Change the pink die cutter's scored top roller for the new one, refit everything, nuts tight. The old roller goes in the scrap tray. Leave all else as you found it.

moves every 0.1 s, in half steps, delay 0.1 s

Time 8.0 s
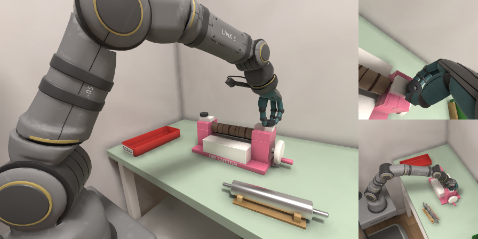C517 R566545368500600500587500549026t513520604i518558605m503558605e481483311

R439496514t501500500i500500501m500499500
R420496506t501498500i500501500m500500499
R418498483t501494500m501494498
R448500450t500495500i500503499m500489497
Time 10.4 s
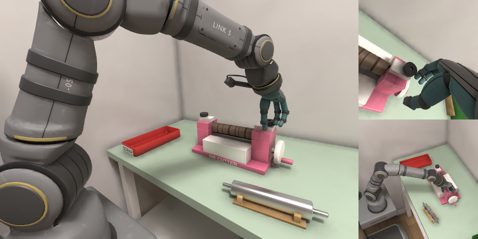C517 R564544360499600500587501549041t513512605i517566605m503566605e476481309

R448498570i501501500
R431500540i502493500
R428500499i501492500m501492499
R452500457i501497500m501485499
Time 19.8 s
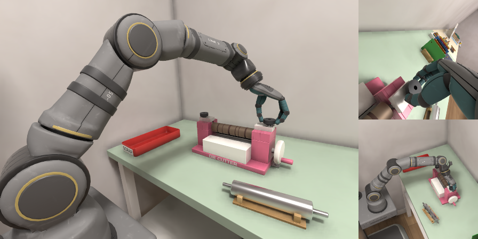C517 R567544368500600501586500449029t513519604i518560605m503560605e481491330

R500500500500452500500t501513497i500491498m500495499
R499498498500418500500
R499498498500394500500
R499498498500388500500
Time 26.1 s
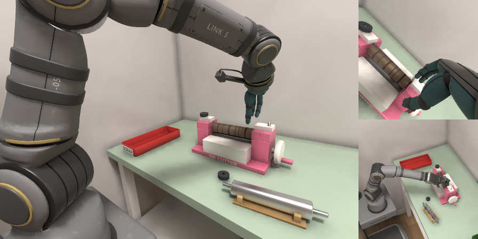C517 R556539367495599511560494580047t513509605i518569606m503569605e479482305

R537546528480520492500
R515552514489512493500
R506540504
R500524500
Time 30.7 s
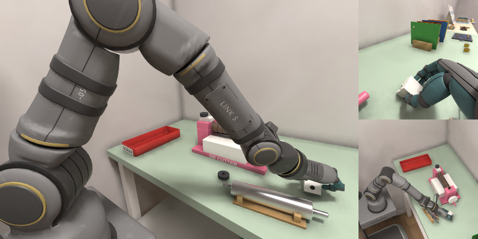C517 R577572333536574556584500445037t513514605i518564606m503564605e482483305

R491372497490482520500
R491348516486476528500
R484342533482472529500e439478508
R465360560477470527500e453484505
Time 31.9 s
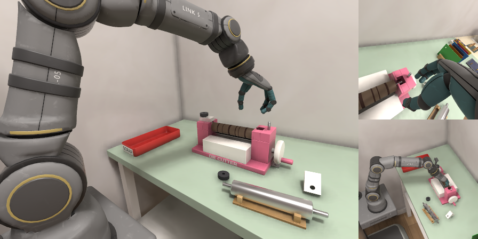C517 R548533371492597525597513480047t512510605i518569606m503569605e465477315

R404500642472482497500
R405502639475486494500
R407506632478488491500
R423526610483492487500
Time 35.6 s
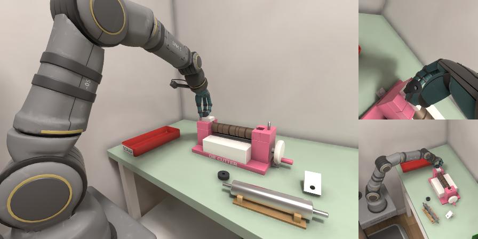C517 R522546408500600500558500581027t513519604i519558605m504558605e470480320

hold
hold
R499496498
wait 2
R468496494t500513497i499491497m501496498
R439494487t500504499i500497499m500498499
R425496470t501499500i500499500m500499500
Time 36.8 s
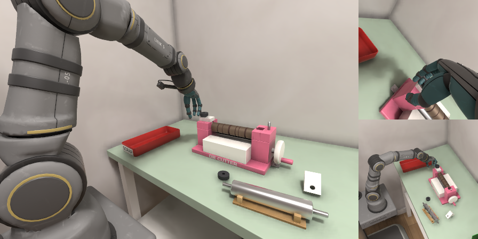C517 R511545400500600501558499582030t513518604i518560606m503562605e459475312

R569502466i500506500m500506500
R568500501m500504500
R552500531
R518500555
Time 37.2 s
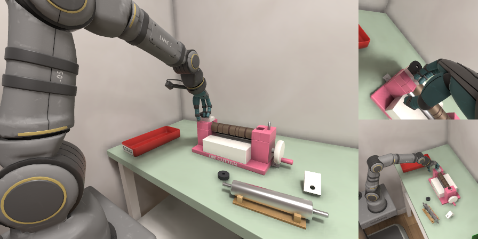C517 R522545395499600500558500582041t513513604i518566606m503567605e464477314

R485500564
R449500557i500503499
R425500540
R423500503
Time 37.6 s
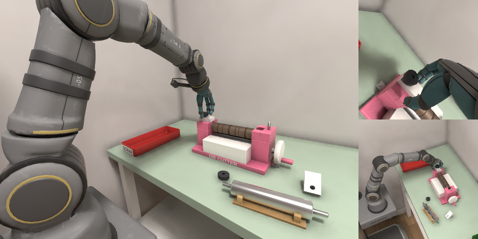C517 R521545405500600500559500581046t513512604i517572605m502570605e466478318

R437500468i501494500m502492499
R475500439m502486499
R516500427i500499501m500484499
R553498438m499489499
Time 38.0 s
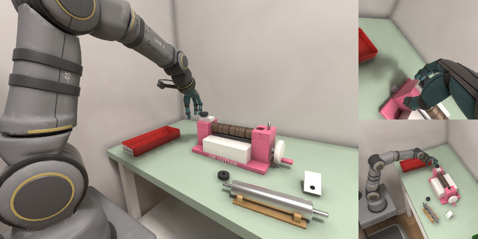C517 R511545401500600500557500582043t513512604i518566605m505569605e459475313

R570500464m499495499
R568500501m499501500
R552500531m499504501
R518500555m499505501e541518528
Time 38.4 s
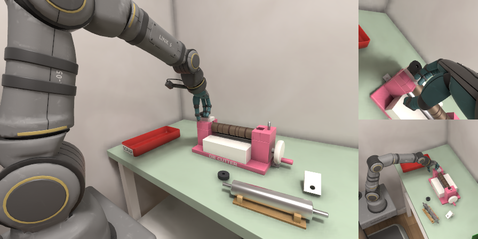C517 R522545395499600500558500582040t513512604i518566606m504562604e464477314

R484500565
R449500555
R423498540i502502500
R421500503i502494499
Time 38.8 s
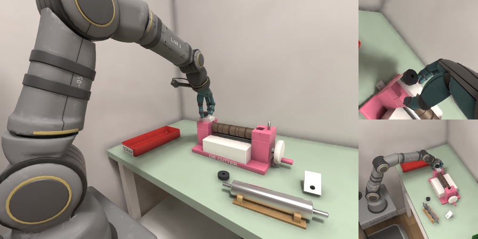C517 R521544405500600500559500581047t513512604i516574606m502570606e466478318

R436500466i502493499m502492499
R475500439i501497500m502486499
R516500427i500500501m500484498
R554498440
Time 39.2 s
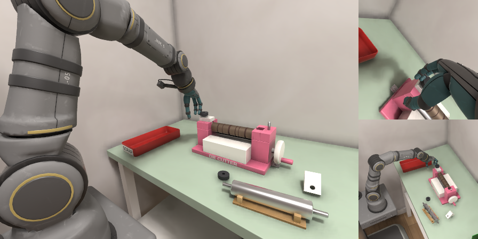C517 R511544401500600500557500582042t513512604i518566605m505568605e459476312

R570500464m499496499
R568500501m499502501
R552500531m499504501
R518500555
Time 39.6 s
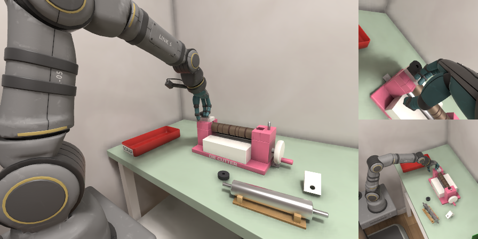C517 R522544395499600500558500582040t513512604i518567606m504563605e464477314

R489500563
R478500549m500501500
R477500533i502501499
Ri502496499
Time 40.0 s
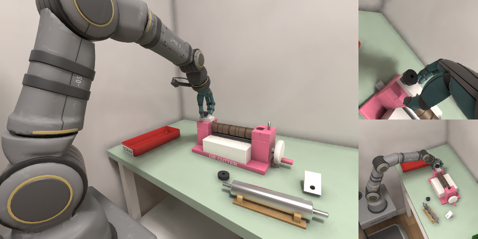C517 R522544404499600500558500581044t513512604i516571606m503566605e467479318

Ri502495499
Ri502494500
Ri502493500
Ri501492500
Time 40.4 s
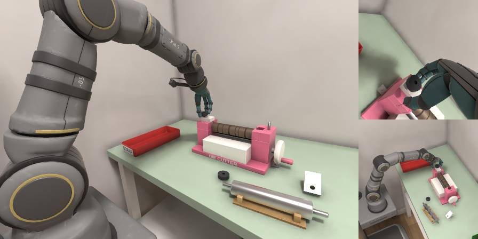C517 R522544405500600500558500581044t513512604i518570605m503567605e467479318

hold
Ri500492499
Ri500491499
R477498501m500498500
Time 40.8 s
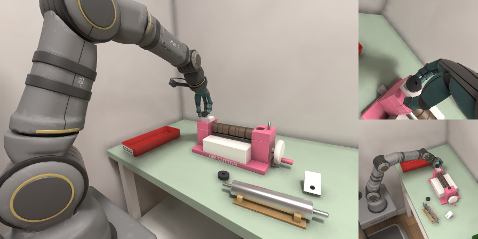C517 R522544405500600500558500581044t513512604i519569605m503567605e467479319

R451498506i500491499
R435500494i499490499
R434500472i499491500
R461500448i499499501m501487499
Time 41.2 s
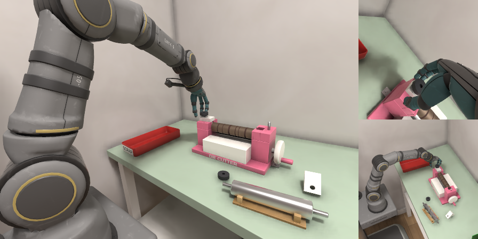C517 R515544406500600500558500582045t513512604i518561604m503577606e462477317

R501500428i500505501m500484499
R539498434i500506500m499489498
R566500453m499495499
R570500487m499502500
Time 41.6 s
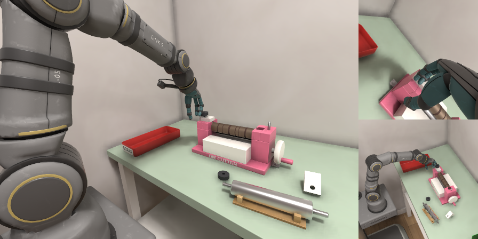C517 R515544396500600500558500582039t513512604i518565605m504562605e459475312

R561500520m499505501
R532500546m500505501
R499500561
R480500555
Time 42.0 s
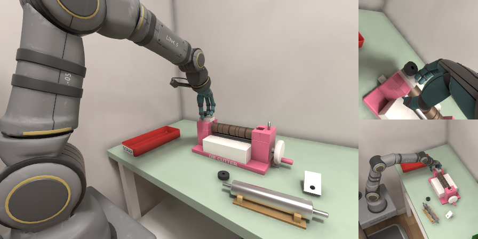C517 R524544399499600500558501581040t513512604i517565605m503566605e466478316

R476500542i501502501m500501500
Ri503498501
hold
Ri502494500
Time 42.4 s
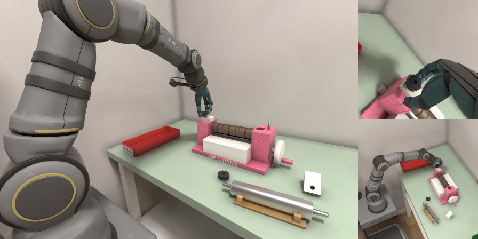C517 R521544405500600500558500581045t513512604i517571606m503568605e466479319

hold
Ri500493499
Ri500493499m500498499
Ri500493499
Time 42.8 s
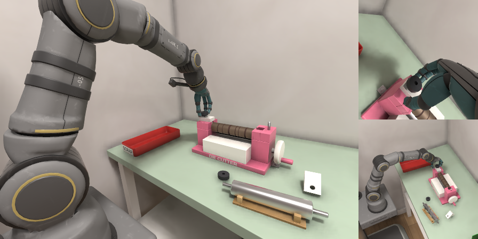C517 R521544405500600500558500581044t513512604i518570605m503568605e466479319

R491498499i500492499
R467498503
R442498503i499492499m500498500
R434498484i499491499m501496500
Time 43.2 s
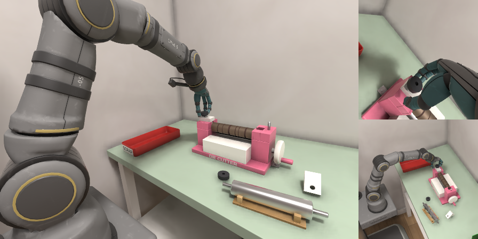C517 R519544406500600500558500581045t513512604i519568605m503572605e465478319

R444500460i499493500m501490500
R480500435i500502501m500485499
R520500428i500505501m499486498
R554498442m499491498
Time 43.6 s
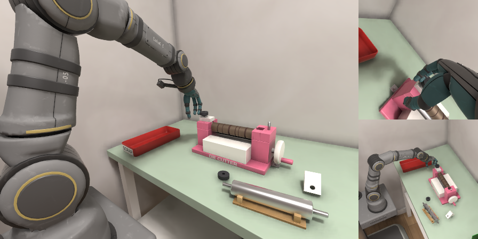C517 R511544400500600500557500582039t513512604i518562605m504565605e458475313

R570500468i500503500m499497499
R566500503m499504501
R551500532m500506501
R515500556
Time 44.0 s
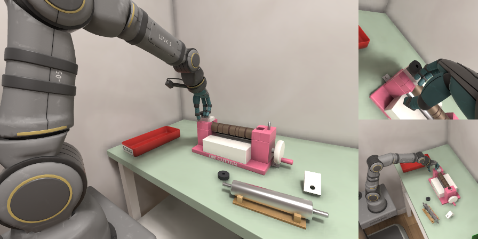C517 R522544396499600500558500582040t513512604i518566605m503562605e463477315

R488500565500506500500m500503500
R482500561500532500500
R485502551500562500500i502501500
R495502529500596500500
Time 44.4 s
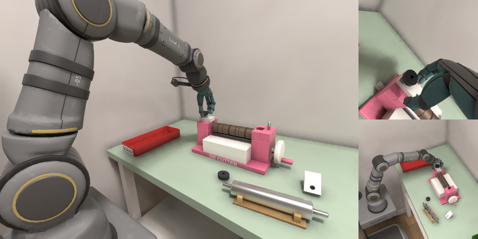C517 R522544405499600499566501576043t513512604i517569605m503567605e465479321

R503498514501618497500i501498500
R504498505501630497500
R503496503499624496500
R502498499499586496500
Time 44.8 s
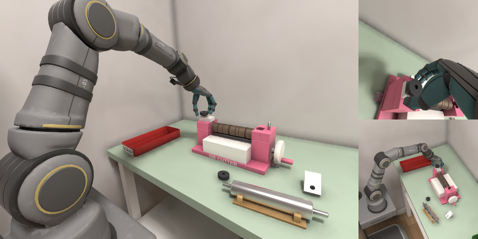C517 R522544408498600501598502519042t513512604i518566605m503567605e462484333

R502498499499546496500
hold
hold
hold
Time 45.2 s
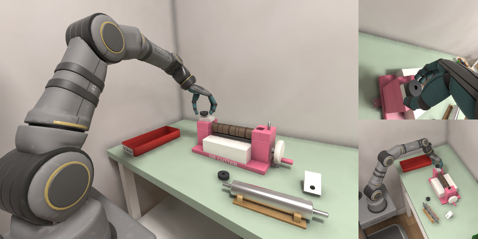C517 R522544408500600500599500490042t513512604i518566605m503567605e462487338

hold
R499500498
Rt500503500i500497500m500497500
Rt500509500i500491500m500491500
Rt500512500i500488500m500488500
Rt500511500i500490500m500490500
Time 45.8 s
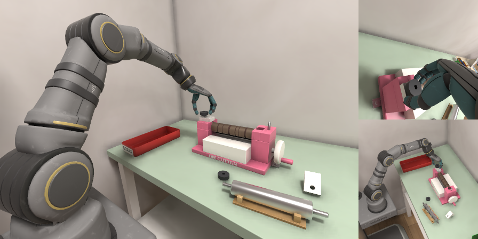C517 R522544408500600500600500490032t513517604i518562605m503561605e462486337

Rt500499500i499499499m500502500
Rt501505498i499497498m500502498
Rt501510497i499493497m500499498
hold
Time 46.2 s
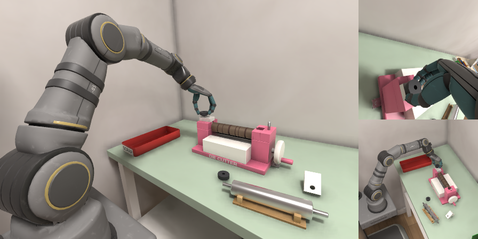C517 R522544408500600500600500490028t513520604i518561605m503561604e462486337

R502498499500492500500t501511498i500490498m500495499
R502498499501460502500
R500498500501426502500
R499498498501400502500
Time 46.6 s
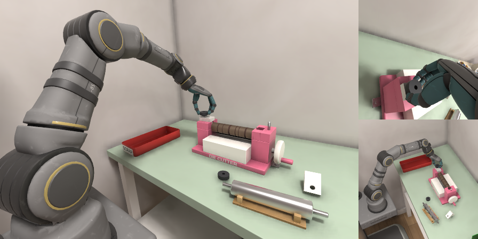C517 R522544408499600500600501508027t513520604i518560605m503559604e462484334

R499498498502392499500
R499498498502390499500
R499498498502390499500
R499500498500390500500
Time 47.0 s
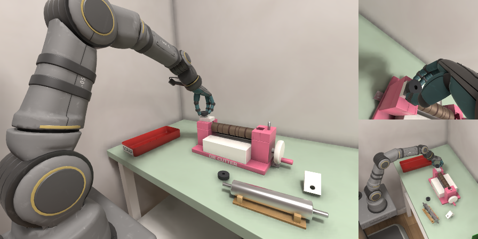C517 R522544408499600500575501566027t513520604i518560605m503560605e464480323

R500498500502388499500e563510466
R500498500502388499500
R500498500502388499500
R500498500502388499500
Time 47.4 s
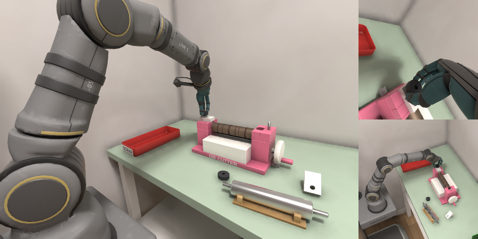C517 R522544407500600499521501598027t513520604i518559605m503559605e475482319

R500498500503388501500
R500498500503388501500t500512497
R499498498503396501500
R499496498500428500500
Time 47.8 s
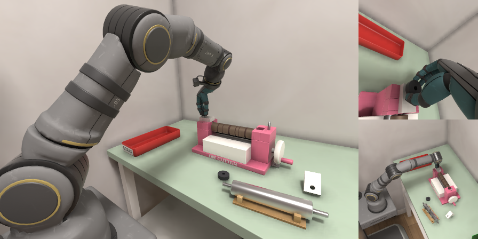C517 R522544407500600500458500591027t513519604i518558605m503559604e490493322

R500492500500462500500
hold
hold
hold
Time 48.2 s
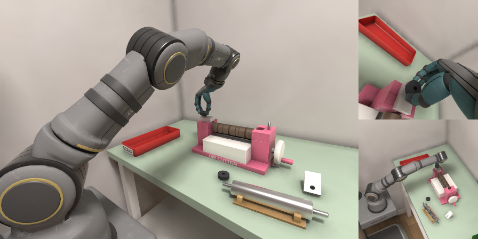C517 R522544407499600500443500582027t513519604i518559605m503559605e493498325

Rt499512497i499494499m501497500
R500496500t500506499i499497500m501499500
Rt500499500i500500499m500500499
R500498500i500501500m500501500
Rt500499500i500502500m499502500
R499502498t500499500i500502500m500503500
R499504498500506500500t500497500i500503500m500504500
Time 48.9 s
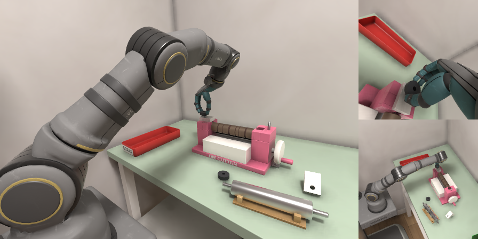C517 R522543407500600500443500582031t513517605i518560605m503561605e492498325

R500504500500534500500t500494500i500506500m500505500
R500502500500566500500t500495500m500504500
R500500500500590500500
R501500497500602500500m501502500
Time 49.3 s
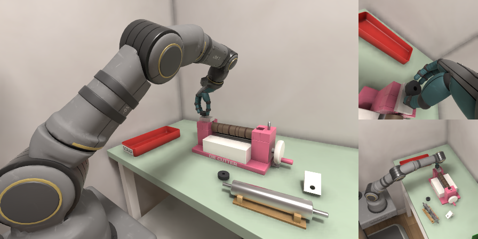C517 R522544408500600500463500593041t513512605i518566605m503566605e487490321

R502500499500604500500
R500500500500604500500
R500498500500604500500
R501498502500604500500
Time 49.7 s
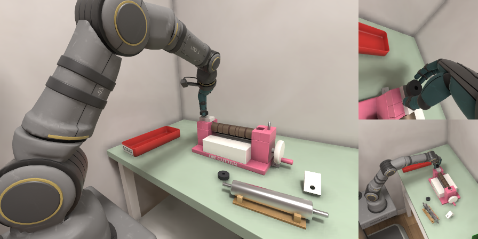C517 R522544407499600499523501597043t513511605i518567605m504567605e473481319

R503498501500604500500
R503498501499604498500
R503498501499604498500
R503496501499600498500
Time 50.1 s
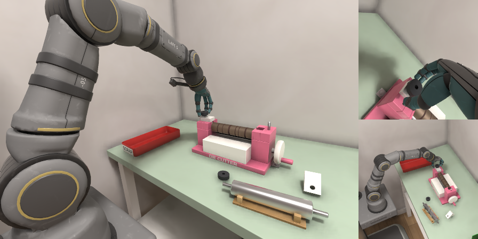C517 R522544407498600500574501567043t513511605i518567605m504567605e464480324

R503498501501572497500
R503498501499540496500
R502500499499514498500
hold
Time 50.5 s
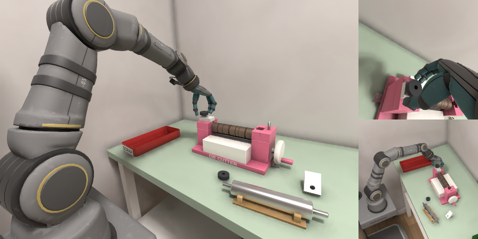C517 R522544408500600501594500534043t513511605i518567605m504567605e462481329

R502500499
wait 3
R502502499
hold
hold
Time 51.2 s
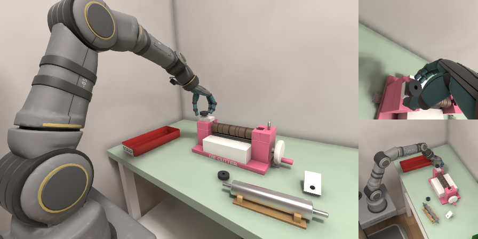C517 R522544408500600500594500534043t513511605i518567605m504567605e462481329

hold
Rt500503500i500497500m500498500
Rt500509500i500492500m500492500
Rt500512500i500488500m500489500
Rt499512500i500489500m500489500
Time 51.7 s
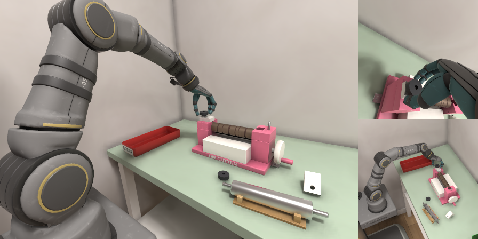C517 R522544408500600500594500534030t513518605i518560605m504561605e462481329

Rt500501499i499499499m500502500
R500500500t500506498i499497498m500502499
Rt501511497i499494498m500500499
Rt501512497m500498499
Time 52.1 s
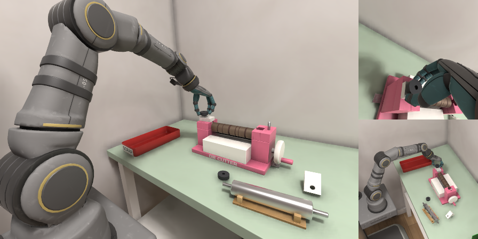C517 R522544408500600500594500534029t513519604i518560605m504561605e462481329

R502498499500494500500t500510498i500492499m500496499
R502498499500460500500t500508499i500493499
R502500499500420500500m500497500
R499500498500390500500
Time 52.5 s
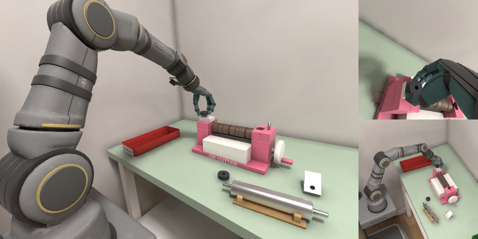C517 R522544408499600500586501551028t513519604i518559605m503560605e463480326

R501498497500378500500t500509498
R501498497502376499500t500511497i500492498m500497499e571512461
R502498499503374501500t501512497
R502498499503374501500i499491498m500496499
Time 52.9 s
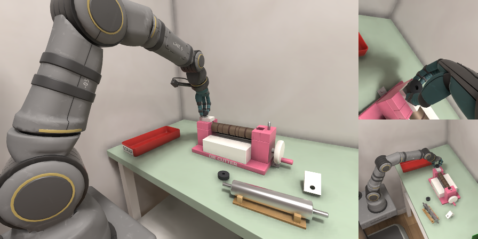C517 R522545407500600498533501595027t513520604i518559605m503560605e473481320

R502498499503372501500
R502498499503372501500
R502498499503380503500
R502496499501414504500
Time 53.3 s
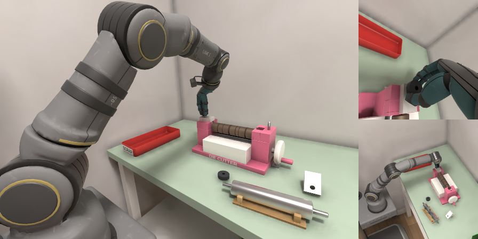C517 R522544407501600499461501592027t513519604i517559605m503559605e489493322

R502494499501454502500
hold
hold
hold
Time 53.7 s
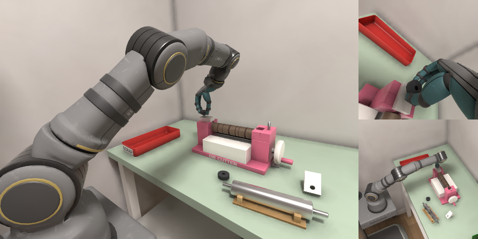C517 R522543407500600500443500582027t513519604i517559605m503559605e493498325

Rt499509498i500495499m500499499
hold
hold
R497476499500504500500
R493454498501510502500
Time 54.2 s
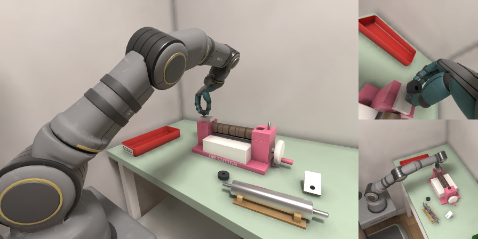C517 R522543407500600500444500583028t513519604i518559605m503560605e492498325

R475440496503528503500
R453446491504548507500
R420466482512566511500
R394492474518578515500t502510498i500493499m500497500
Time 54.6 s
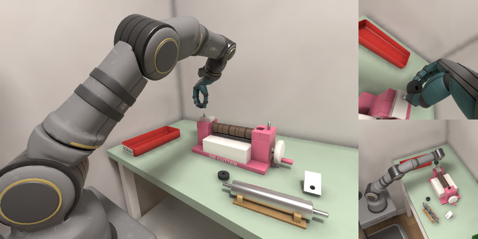C517 R517534407498600502459497591028t512519604i518559605m503560605e484487318

R392532473523584520500t502511497i500493498
R407570474526588521500t502513497i500492498m500496499
R436602479522588520500
R458620482515584520500t502512498
